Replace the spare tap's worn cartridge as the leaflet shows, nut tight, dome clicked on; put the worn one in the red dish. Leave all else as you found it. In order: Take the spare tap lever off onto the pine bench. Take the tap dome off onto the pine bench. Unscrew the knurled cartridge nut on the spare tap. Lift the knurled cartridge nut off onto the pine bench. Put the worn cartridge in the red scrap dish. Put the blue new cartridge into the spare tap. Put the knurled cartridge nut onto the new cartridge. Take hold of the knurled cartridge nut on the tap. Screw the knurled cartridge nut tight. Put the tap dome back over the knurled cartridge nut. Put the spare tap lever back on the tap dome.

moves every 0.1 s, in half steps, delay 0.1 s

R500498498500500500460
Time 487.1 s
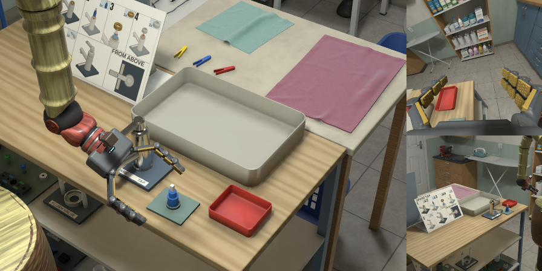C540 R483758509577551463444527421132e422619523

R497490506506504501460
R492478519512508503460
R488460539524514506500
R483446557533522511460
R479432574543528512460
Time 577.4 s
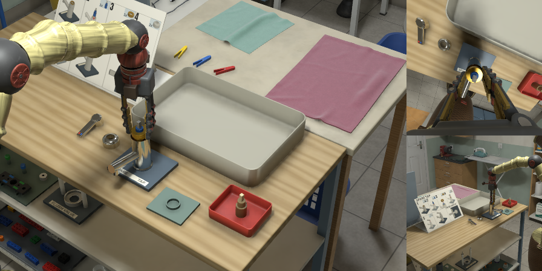C540 R461782596500600499598500481042e410676512

hold
R498496498
R498498498502492500500
R500500500502464500500
R500502500502434500500
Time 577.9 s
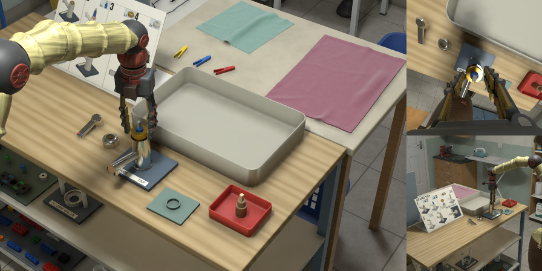C540 R461782596500600500599500485052e410675512

R500500500502406500500
R500498498500390500500
R500494496500382500500
R500496496500380500500
R500496498500382500500
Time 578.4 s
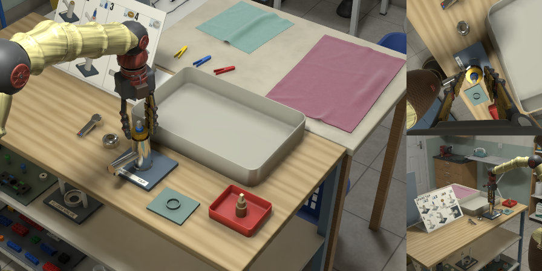C540 R461782596500600500581500559052e410676512

R500496498500382500500
R500496498500382502500
R500496496500380502500
R500496496502380500500
R498496496502382500500
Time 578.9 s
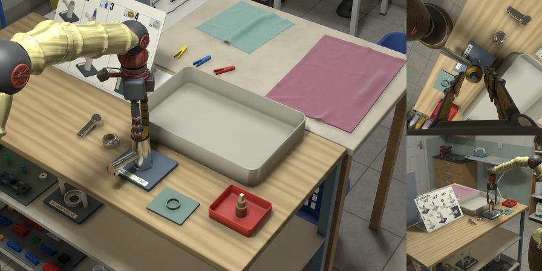C540 R461782596500600500490500600052e410676512

R498496496500382500500
R500498498500382500500
R500498498500382500500
R500496498500382500500
R500494496500380500500
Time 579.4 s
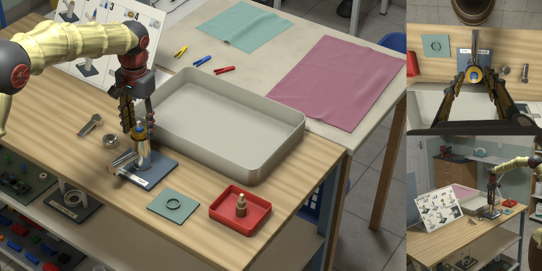C540 R461782596500600500405500533052e410676512

R500496496502380500500
R498498496502382500500
R498496498500382500500
R500496498500382500500
R500496498500380500500
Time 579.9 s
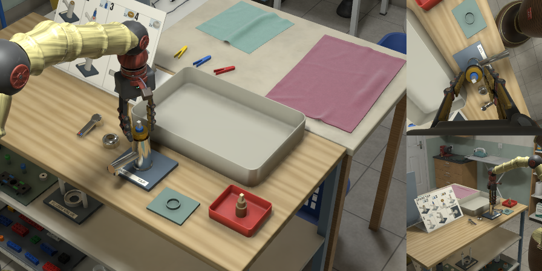C540 R461782596500600500418500443052e410676512

R500498496502382500500
R498496498502382500500
R500496496500382500500
R500496498500384500500
R500496498500396500500
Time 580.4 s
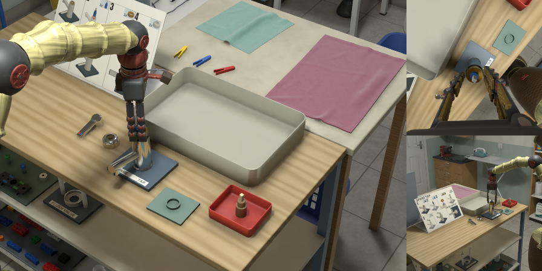C540 R461782596500600500507500400052e410676512

R498496498502416500500
R498496496502452500500
R500496496500482500500
hold
R500496498500500500460
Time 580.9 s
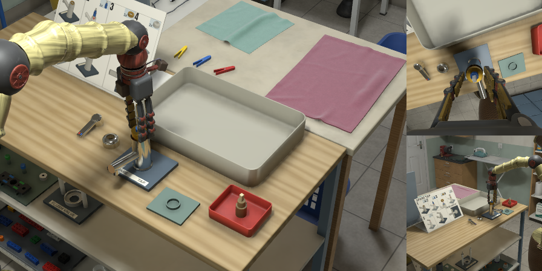C540 R461782596500600500562500422052e410676512

R498496498500500500460
R498496496500500500460
hold
R500498496502500500460
R500498498502500500490
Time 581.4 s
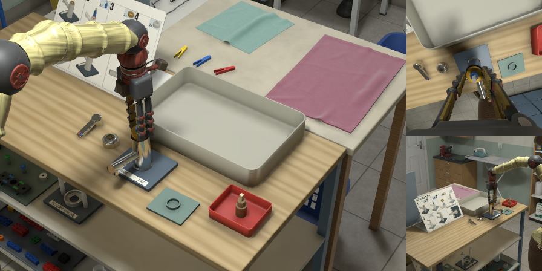C540 R461782596500600500562500422043e410676512

R500498498500500500490
R500498498500500500490
R500498498500508500500
R500498498500534500500
R500498498500564500500
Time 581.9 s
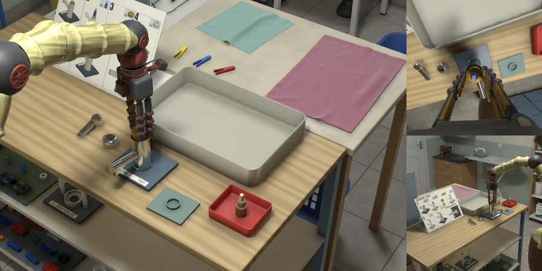C540 R461782596500600500561500421042e410676512

R500498498500590500500
R500498498500606500500
R500498498500612500500
R500498498500612500500
R500498498500612500500
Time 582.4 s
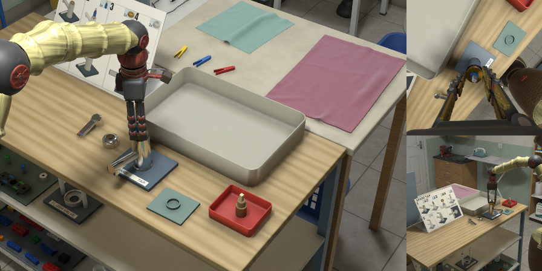C540 R461782596500600500489500401042e410676512

R500498498500612500500
R500498498500612500500
R500498498500612500500
R500498498500614500500
R500498498500614500500
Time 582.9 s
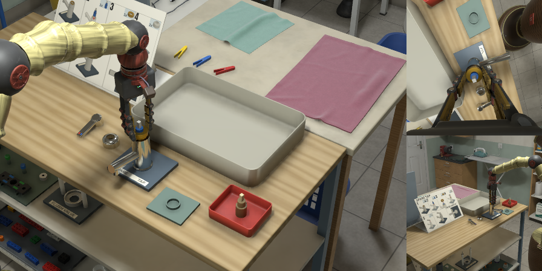C540 R461782596500600500407500462042e410676512

R498498498500612500500
R498498498500612500500
R498498498500612500500
R498498498500612500500
R498498498500612500500
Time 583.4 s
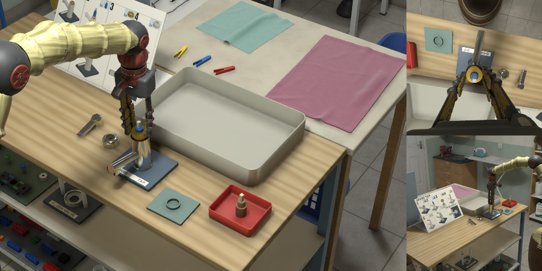C540 R461782596500600500412500548042e410676512

R498498498500614500500
R498498498500614500500
R498498498500612500500
R498498498500612500500
R498498498500612500500
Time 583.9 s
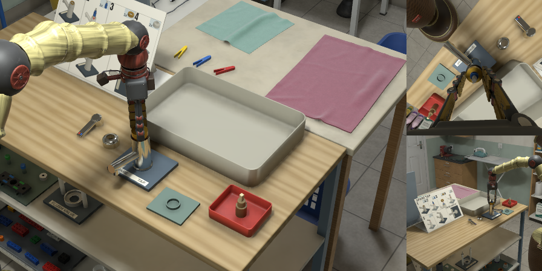C540 R461782596500600500492500600042e410676512

R498498498500614500500
R498498498500614500500
R500498498500612500500
R500498498500612500500
R500498498500612500500
